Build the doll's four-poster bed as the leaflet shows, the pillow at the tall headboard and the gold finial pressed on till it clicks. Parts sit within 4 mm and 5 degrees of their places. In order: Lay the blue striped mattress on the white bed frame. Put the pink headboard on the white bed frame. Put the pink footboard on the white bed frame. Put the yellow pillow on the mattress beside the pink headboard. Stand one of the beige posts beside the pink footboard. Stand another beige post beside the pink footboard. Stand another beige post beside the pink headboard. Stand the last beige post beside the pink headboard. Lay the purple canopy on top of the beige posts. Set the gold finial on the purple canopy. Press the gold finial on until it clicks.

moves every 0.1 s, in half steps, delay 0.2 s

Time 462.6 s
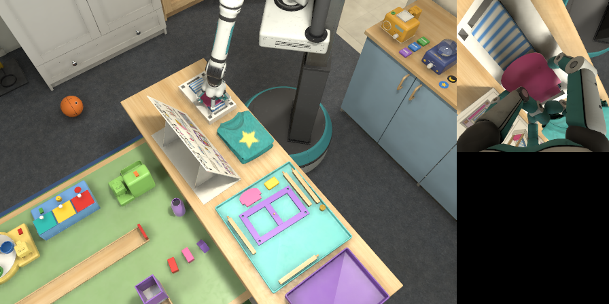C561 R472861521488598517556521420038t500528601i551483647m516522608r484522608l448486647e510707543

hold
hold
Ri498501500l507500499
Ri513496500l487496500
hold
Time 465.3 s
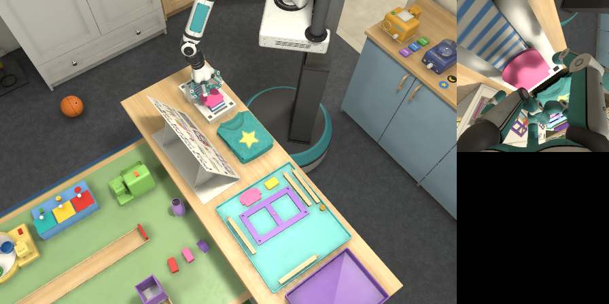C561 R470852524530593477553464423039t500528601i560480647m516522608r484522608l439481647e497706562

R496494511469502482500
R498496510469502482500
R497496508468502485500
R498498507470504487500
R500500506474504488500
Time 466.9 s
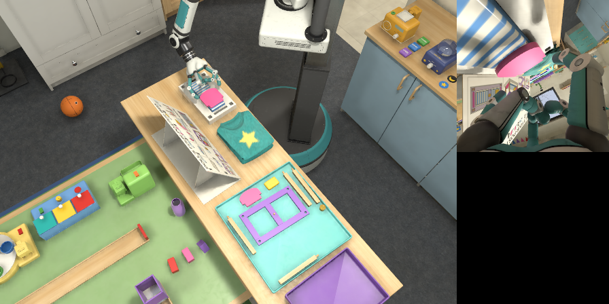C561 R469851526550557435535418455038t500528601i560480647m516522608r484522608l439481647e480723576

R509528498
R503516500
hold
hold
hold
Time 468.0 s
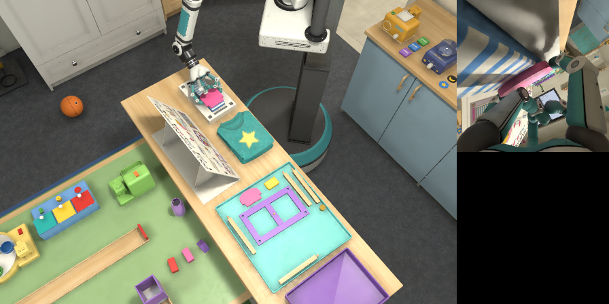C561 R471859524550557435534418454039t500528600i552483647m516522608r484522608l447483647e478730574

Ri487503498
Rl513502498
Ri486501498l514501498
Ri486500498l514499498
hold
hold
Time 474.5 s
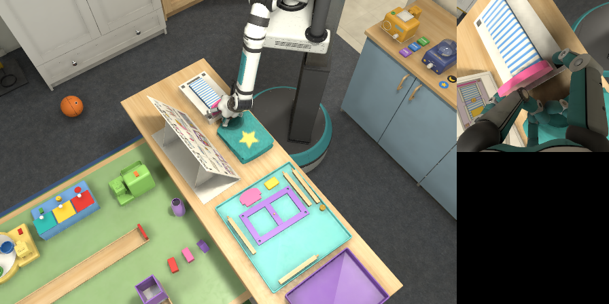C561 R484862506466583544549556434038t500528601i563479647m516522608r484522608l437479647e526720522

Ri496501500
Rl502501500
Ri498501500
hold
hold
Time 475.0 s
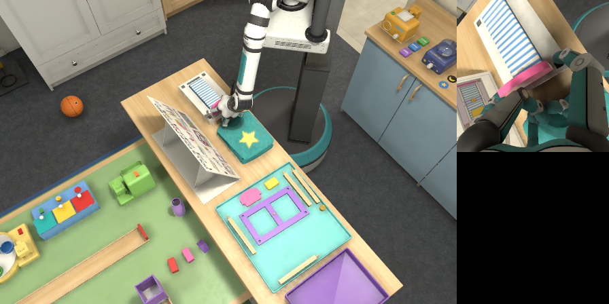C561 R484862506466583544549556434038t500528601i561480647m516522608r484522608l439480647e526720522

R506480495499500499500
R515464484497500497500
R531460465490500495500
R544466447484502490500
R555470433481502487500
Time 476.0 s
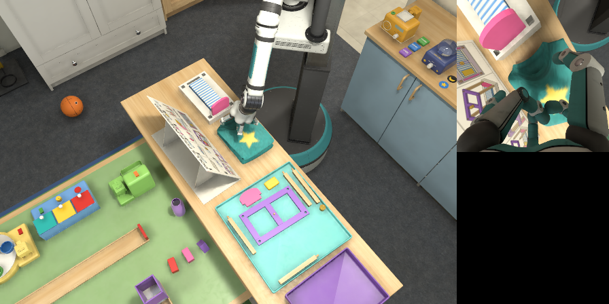C561 R502850482479594526555533424039t500528600i560480647m516522608r484522608l439480647e535710525

R545492409474502480500
R543494406473502481500
R537498403473500481500
R532500403471500480500
R523504402470502478500
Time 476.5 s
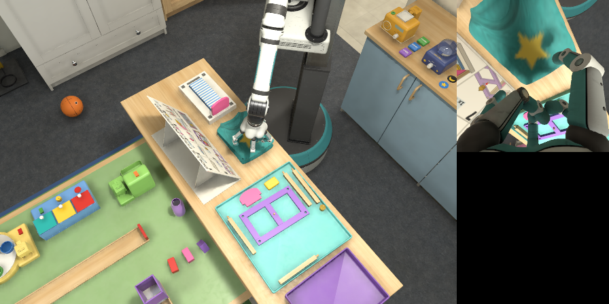C561 R516849455495600503557505418039t500528600i560480647m516522608r484522608l439480647e538712523

R515506399469502477500
R503512398467502478500
R492516400467502478500
R476522406469502477500
R466528416470502478500
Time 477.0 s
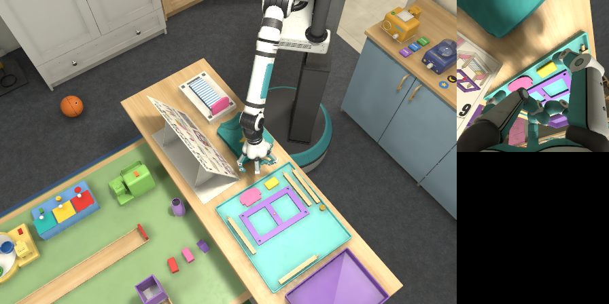C561 R521851426515596476554472421039t500528600i560480647m516522608r484522608l439480647e536723517

R463534434473500481500
R467534454477500486500
R479530473482502489500
R489522488489502494500
R495512497
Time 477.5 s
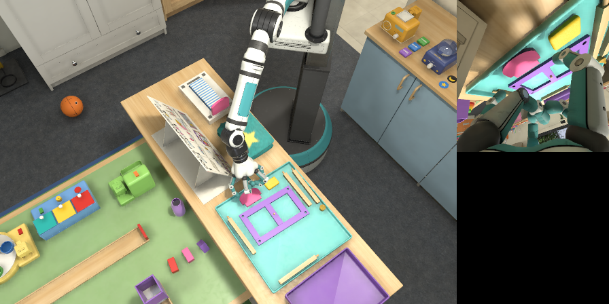C561 R514859406530584455546446430038t500528601i560480647m516522608r484522608l439480647e527745513

R499504501497500500500
hold
hold
R501510499
R503524497499502499500
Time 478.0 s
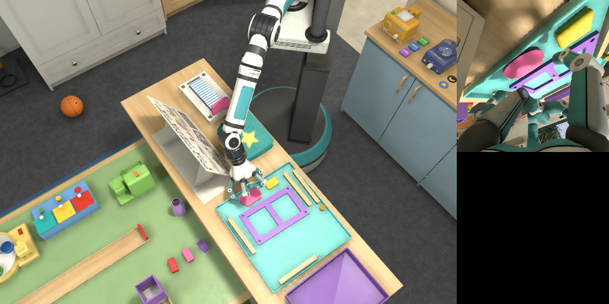C561 R513861405531582452545443432038t500528601i560480647m516522608r484522608l439480647e525750513

R506534498
R504534496
R503526500
R501514501
R500504503
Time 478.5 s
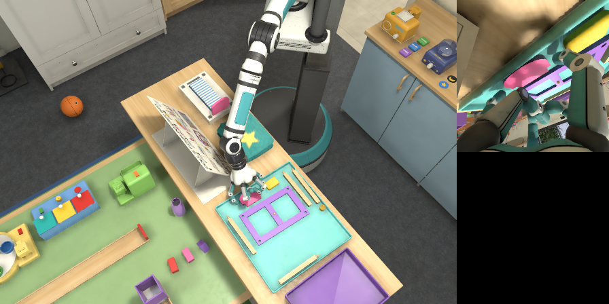C561 R514869403532582452544442431038t500528601i560480647m516522608r484522608l439480647e525758512

Rl501499500
Ri500499500
Rl501497499
Ri488502500l512501500
Ri487503500l514502500
Rl511502500
R503500503i493501499l507501500
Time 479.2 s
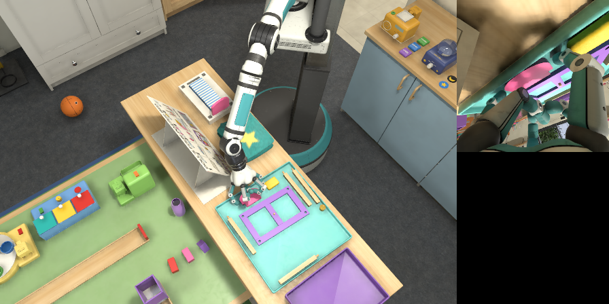C561 R514870403532581451544442432038t500528601i559481647m516522608r484522608l441481646e525760512

Rl505499500
hold
hold
hold
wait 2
Ri490503500l513502499
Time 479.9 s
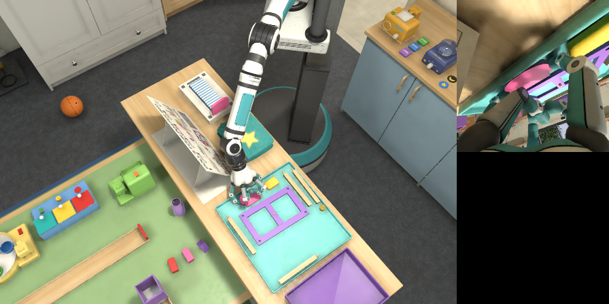C561 R514870403531582451544442432038t500528601i552483646m516522608r484522608l447483647e525760512

hold
hold
Ri487502499
Ri486500498
Ri485499498
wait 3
R500486503
R501472504
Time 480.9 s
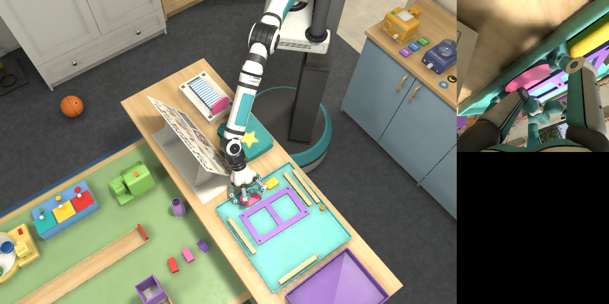C561 R514870403531581451544442431039t500528601i551484647m516522608r484522608l448484647e525760512

R504454504500502500500
R509440510502506496500
R517426525506512489500
R524420540511520485500
R527428548513524481500
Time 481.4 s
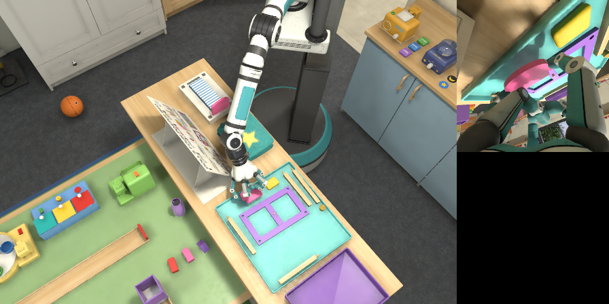C561 R516858406532581451538442428038t500528601i551483647m516522608r484522608l448484647e526745513

R526442554513526478500
R521454557514528480500
R515460556514528480500
R513468558513526478500
R510472560513526478500
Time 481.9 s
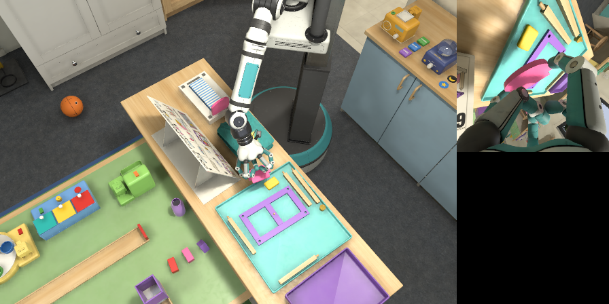C561 R521843419534581452511446416039t500528600i551483647m516522608r484522608l448484647e528725519

R506474561514528480500
R503476561514528480500
R500480561514526480500
R498484561513526478500
R496486562513528478500
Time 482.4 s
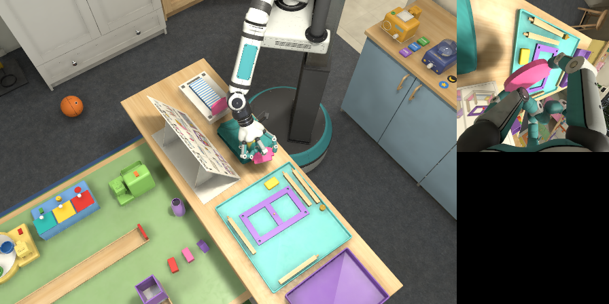C561 R523836435537580452477458412039t500528600i551483647m516522608r484522608l448484647e528711527

R492486563514528480500
R489488566514526480500
R486490566514526480500
R483492566513528478500
R482494567513528478500
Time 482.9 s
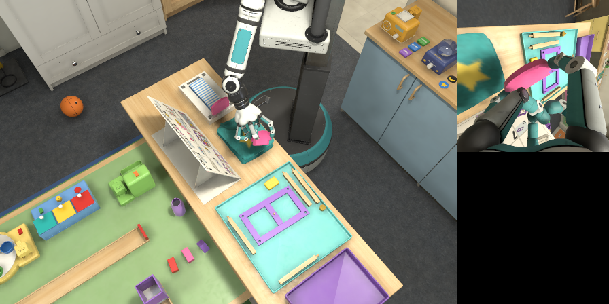C561 R521833452540578452448477418038t500528601i551483647m516522608r484522608l448484647e526703535

R480494568514526480500
R477496568514526480500
R473498569511526479500
R470500569513526478500
R469500570513526478500
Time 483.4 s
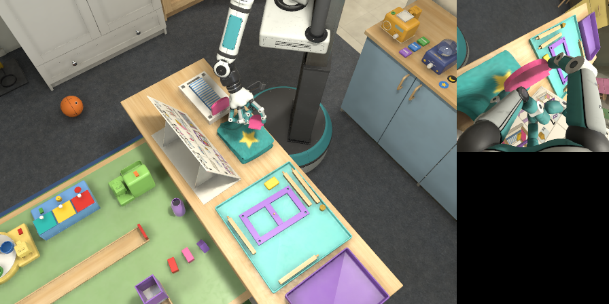C561 R514832472543575450423501436038t500528601i551483647m516522608r484522608l448484647e520697546

R464502571514526480500
R463504573514526480500
R462506571513526478500
R457508572513528478500
R456508574513526478500
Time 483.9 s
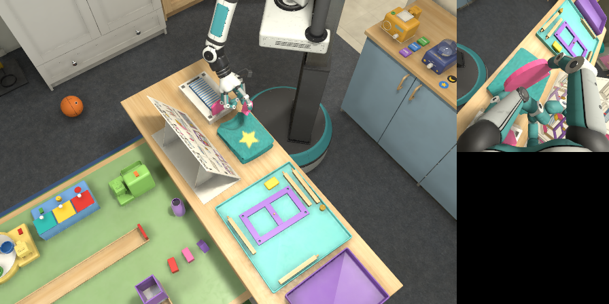C561 R505832490545572448413523456039t500528600i551483647m516522608r484522608l448484647e513696553

R453510574513526478500
R450512573514526477500
R449512575514524477500
R444514576513524478500
R441518576513526478500
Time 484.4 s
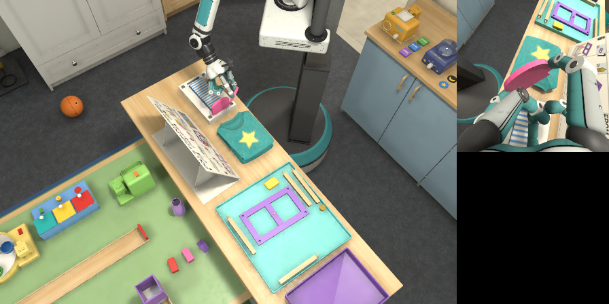C561 R491835510547569445413546484039t500528601i551483647m516522608r484522608l448484647e502700564

R440520574511526477500
R439520573511524477500
R436522575513524475500
R433526575513524475500
R432530574511524477500
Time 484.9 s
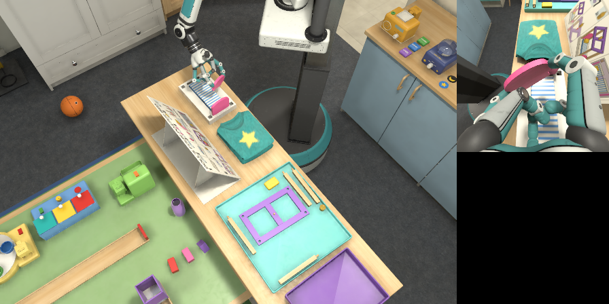C561 R473841531548564441425565510038t500528601i551483647m516522608r484522608l448484647e489708577

R431534569513524475500
R431538567513524475500
R437542561511522477500
R446544553510520478500
R459544539510518481500
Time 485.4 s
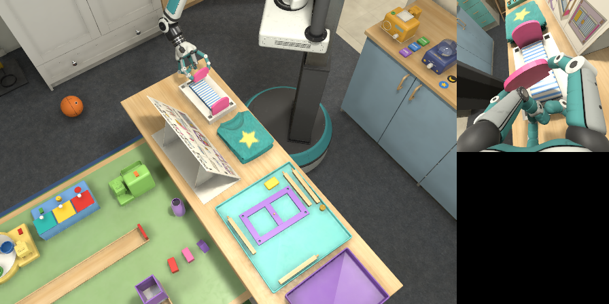C561 R453851550549560437448579534039t500528600i551483647m516522608r484522608l448484647e478725590

R476540524509514486500
R489530512506508492500
R498520504502504496500
R500510500
hold
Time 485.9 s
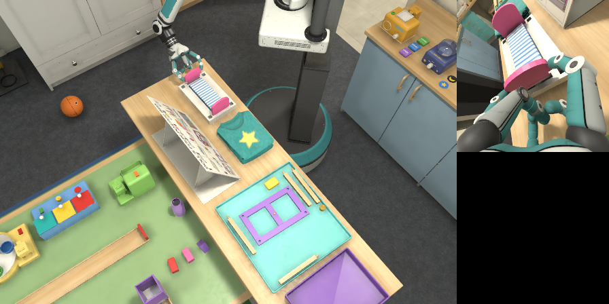C561 R445862557550557435466582545039t500528600i551483647m516522608r484522608l448484647e472742597

R501498501501500501500
hold
hold
R501498501501502499500
R501500501503502497500
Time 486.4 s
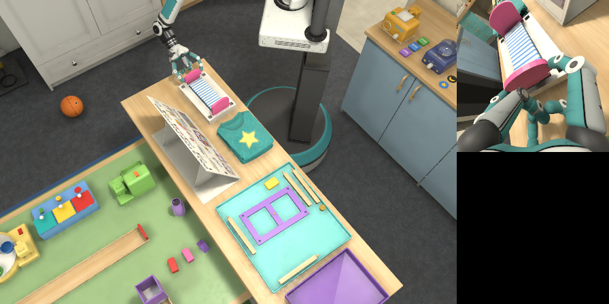C561 R445862557550557435465582546038t500528601i551483647m516522608r484522608l448484647e472743597

R503504500
R503508500
R501508501
R501508501
R504510502
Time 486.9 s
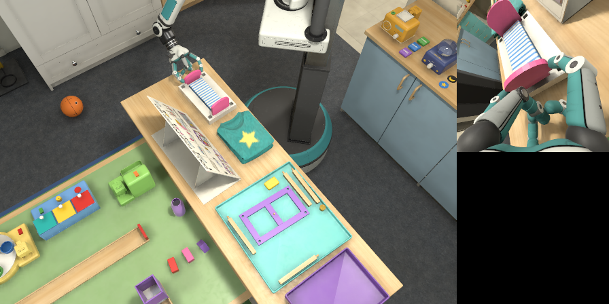C561 R445864557550558435467582547039t500528601i551483647m516522608r484522608l448484647e472744597

R504510502
R501508501
R501506501
hold
hold
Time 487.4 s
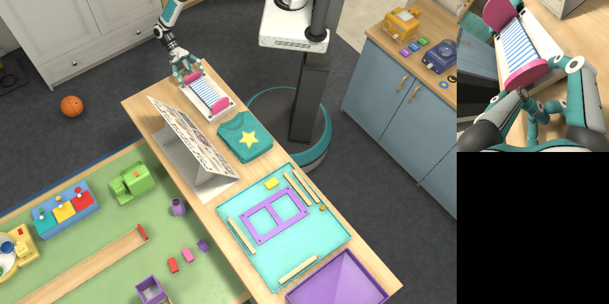C561 R445867557550558435467582547039t500528600i551483647m516522608r484522608l448484647e471746597

hold
hold
R503500500
R504500499
hold
R504498502
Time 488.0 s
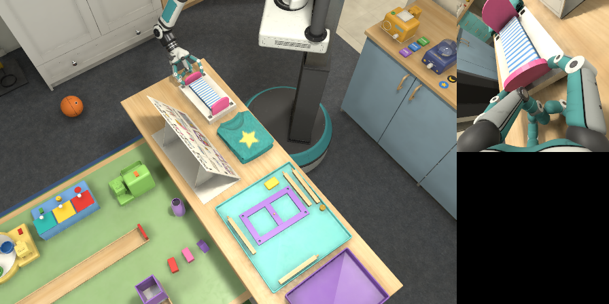C561 R445867557550557435467582547039t500528600i551482647m516522608r484522608l448484647e471747597

hold
hold
Ri512496500l488496500
Ri513496500l487496500
Ri513496500l487496500
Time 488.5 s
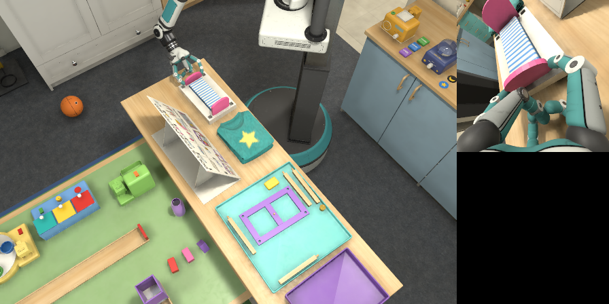C561 R445867557550557435467582547038t500528601i551482647m516522608r484522608l448484647e471747597

Ri508498499l493498499
Ri500501499l501500499
Ri497502499l504501499
Rl504501500
hold
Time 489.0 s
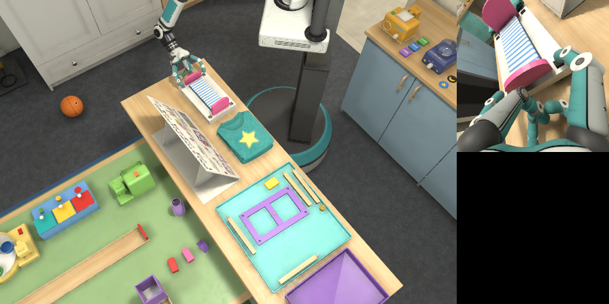C561 R445867557550558435467582547038t500528601i562479647m516522608r484522608l437480647e471747597

hold
R497480508501500501500
R492460512504500502500
R499442501509500508500
R512432484518500514500
R530438455523500517500
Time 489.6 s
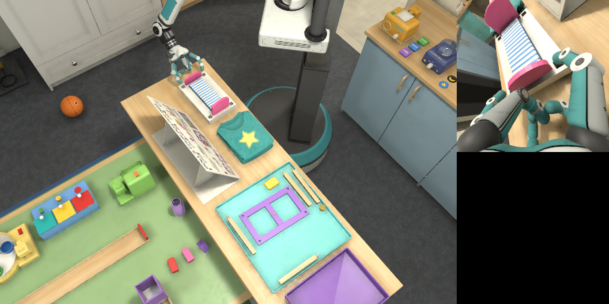C561 R444863558549559436466581548038t500528601i561480646m516522608r484522608l440481647e472743597

R547454432524500519500
R555470420524500519500
R558478417526500520500
R559484416526500520500
R559488416524500519500
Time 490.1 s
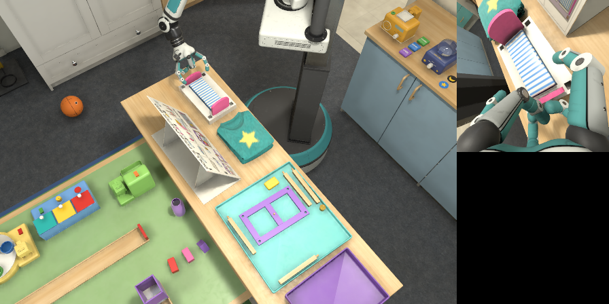C561 R452850545538578450455563563038t500528601i561480646m516522608r484522608l440481647e483716584

R559488416524502519500
R558486417524502519500
R554480423522500518500
R550474429519500515500
R540470446512500511500
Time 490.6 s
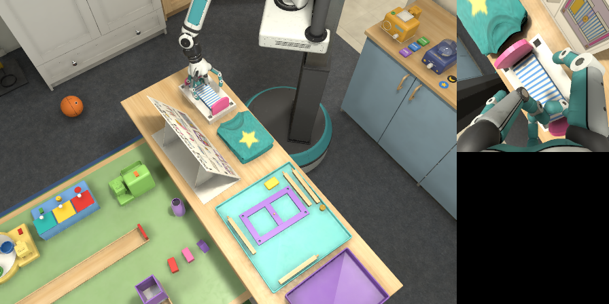C561 R468848522522593471446536576039t500528601i561480646m516522608r484522608l440481647e500701564

R528472462507500507500
R514482482
hold
R501498501
hold
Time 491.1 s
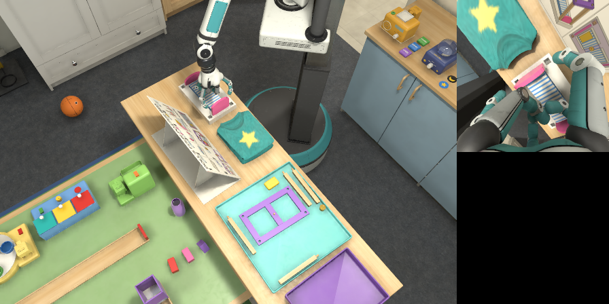C561 R477842508512597482443522579039t500528600i561480646m516522608r484522608l440481647e512695556

hold
B498502500
B494507500
B489511500
B484516500
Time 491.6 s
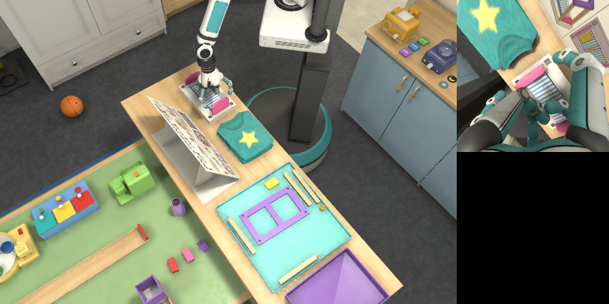C561 R477842508513597481443523579039t500528600i561480646m516522608r484522608l440481647e512695556

B481520500
B477523500
B474526500
B471530500
B469532500
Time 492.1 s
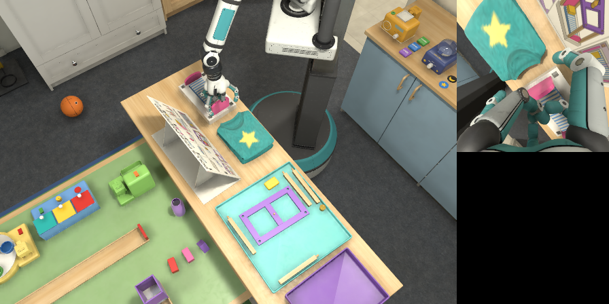C561 R484842497513597481443523579039t500528601i561480646m516522608r484522608l440481647e520695545

B467534500
B466535500
B465536500
B464536501
B465536501
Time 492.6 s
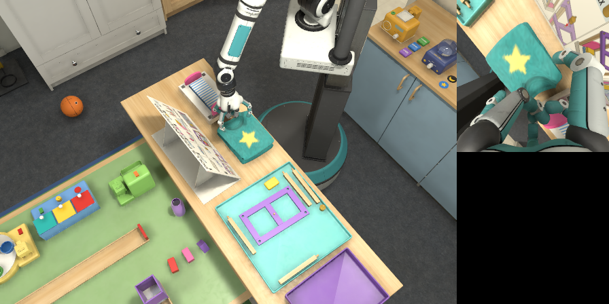C561 R498842476513597481443523579038t500528601i561480646m516522608r484522608l440481647e534695524

B466535500
B468533500
B470531500
B472528500
B475525500
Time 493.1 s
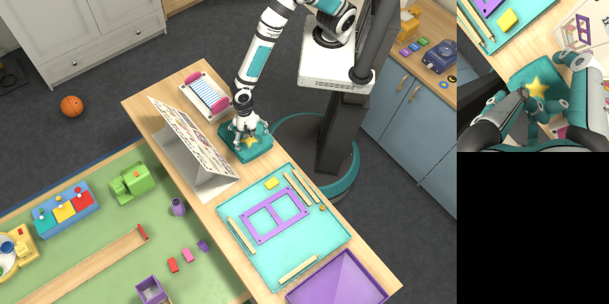C561 R514842453513597481443523579038t500528601i561480646m516522608r484522608l440481647e549695501

B479522500
B483518500
B487514500
B491509500
B496504500
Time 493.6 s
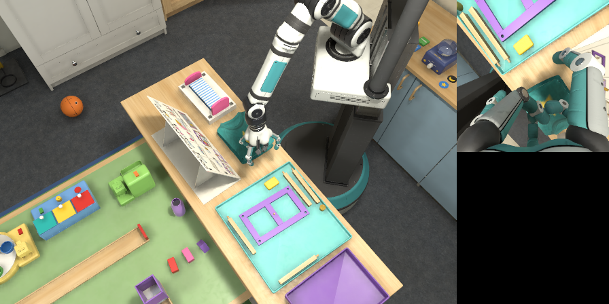C561 R525842437513597481443523579039t500528601i561480646m516522608r484522608l440481647e560695484

hold
hold
hold
hold
hold
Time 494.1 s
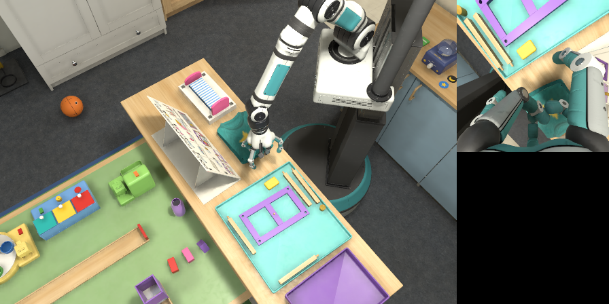C561 R526841436513597481443523579039t500528600i561480646m516522608r484522608l440481647e561695483

hold
hold
R503486500
R504482496
R511514485
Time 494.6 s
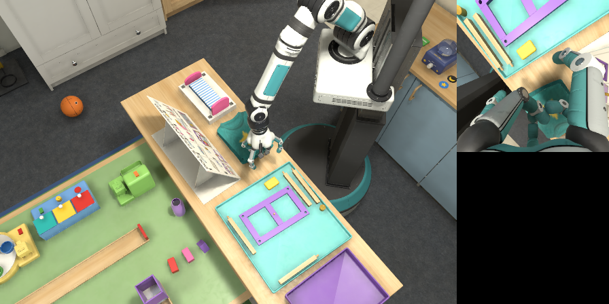C561 R526841435513597481443523579039t500528600i561480646m516522608r484522608l440481647e562695483

R519552473
R524574463
R525576462
R523566469
R520550474
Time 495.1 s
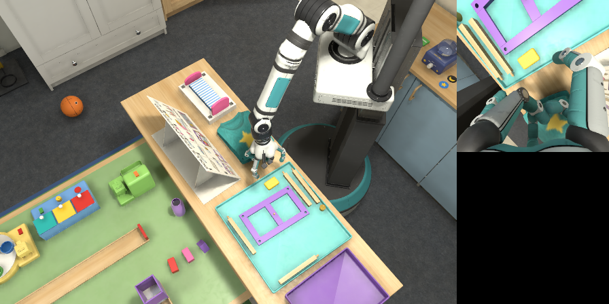C561 R530852428513597482443523579039t500528600i561480646m516522608r484522608l440481647e559701477

R512536484
R509524492
R503510497
R501502501
hold
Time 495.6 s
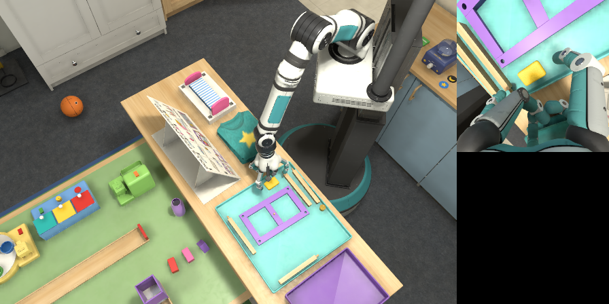C561 R533864423513597482443523579039t500528601i561480646m516522608r484522608l440481647e557712468

hold
Ri490504500l510503500
Ri489504500l513504500
Ri489504500l512504500
Ri490503500l511503500
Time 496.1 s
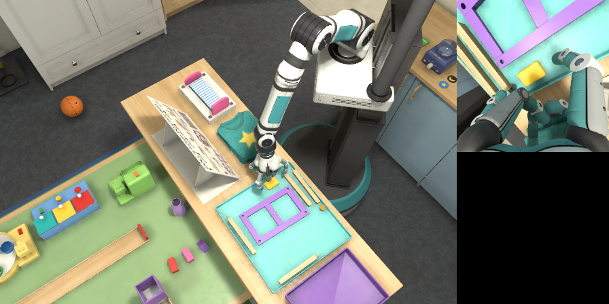C561 R533864423513597481443523579038t500528601i557481646m516522608r484522608l443482647e556712468

Ri491503500l507502500
hold
hold
hold
hold
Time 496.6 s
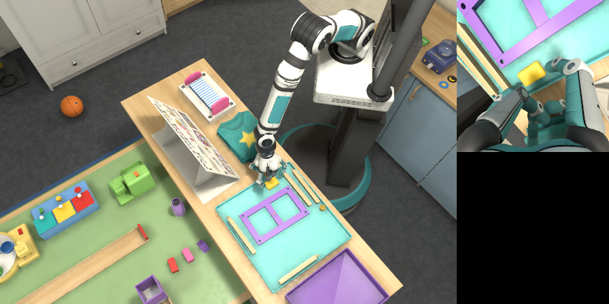C561 R533864423513597481443523579039t500528600i544486646m516522608r484522608l456486647e556712468

R503510500
R503524497
R503530497
R504532499501500501500
R503524500
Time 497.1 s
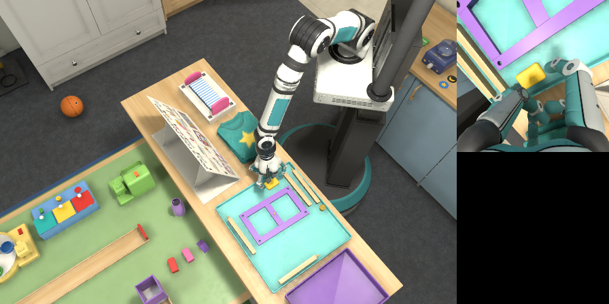C561 R533868422513597481443523579039t500528601i543486646m516522608r484522608l457486647e556714467

R504514502500500500500
R503506503
hold
hold
hold
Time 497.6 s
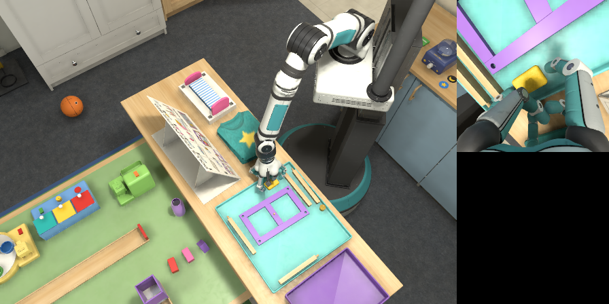C561 R533873422513598482443522579038t500528601i543486646m516522608r484522608l457486647e554718464

Ri492503500l509503500
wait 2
Ri497501500
Ri498500500
Ri497500500l503501499
Ri496500500l504501498
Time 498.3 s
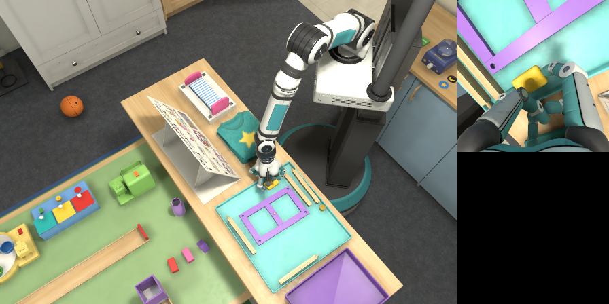C561 R533873422513598482443522579038t500528601i536489647m516522608r484522608l464488647e554718464

Ri495501500
Ri494501499l505501498
Rl505501498
hold
hold
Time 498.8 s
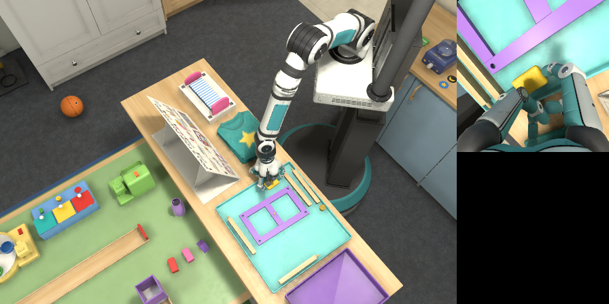C561 R533873422513598482443522579039t500528600i535489647m516522608r484522608l465489646e554718464

R501488501
R501476504
R493464517
R484458530
R471458552
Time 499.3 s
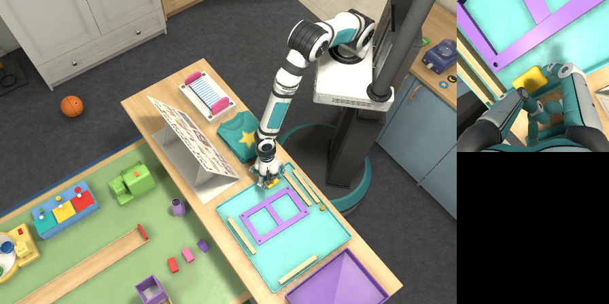C561 R533869423513598482443522579039t500528601i535489647m516522608r484522608l465489646e555716465

R462462571
R454466581
R451468583
R451472586
R451474586
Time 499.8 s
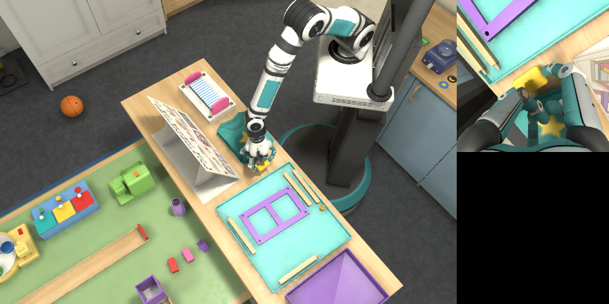C561 R521858442513597481443523579039t500528601i535489647m516522608r484522608l465489646e551706481

R452474585500498500500
R451474583
R449474585
R451474586
R452476585
